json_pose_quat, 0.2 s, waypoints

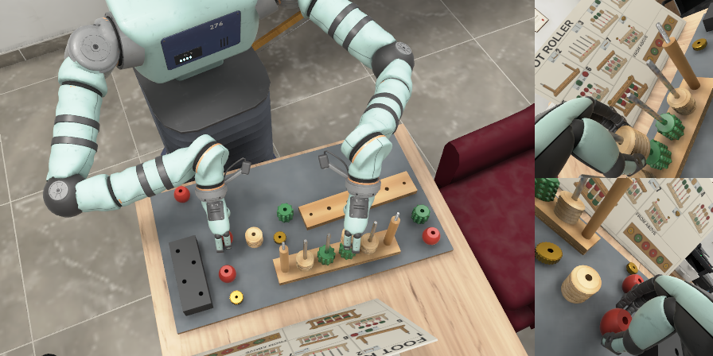R 508 -133 38, 0 0 -100, 93 -36 0, 32, tips 13 17 105, 18 61 105, 3 62 106. L 659 89 114, 1 0 -100, -85 53 0, 31, tips 13 -17 104, 18 -61 105, 3 -61 106. Camera 990 -202 1077, -47 18 -86, 43 90 -5
{"right": {"position": [0.508, -0.133, 0.038], "rotation": [0.001, -0.826, -0.564, -0.001], "gripper": 0.032, "thumb": [0.013, 0.017, 0.105], "index": [0.018, 0.061, 0.105], "middle": [0.003, 0.062, 0.106]}, "left": {"position": [0.659, 0.089, 0.114], "rotation": [0.003, -0.486, 0.874, -0.001], "gripper": 0.031, "thumb": [0.013, -0.017, 0.104], "index": [0.018, -0.061, 0.105], "middle": [0.003, -0.061, 0.106]}}

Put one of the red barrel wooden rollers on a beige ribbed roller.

{"right": {"position": [0.508, -0.133, 0.034], "gripper": 0.016, "thumb": [0.013, 0.020, 0.104], "index": [0.017, 0.060, 0.105], "middle": [0.004, 0.061, 0.105]}, "left": {"position": [0.658, 0.089, 0.088], "rotation": [0.004, -0.487, 0.874, -0.001], "gripper": 0.030, "thumb": [0.013, -0.016, 0.104], "index": [0.018, -0.062, 0.105], "middle": [0.003, -0.062, 0.106]}}
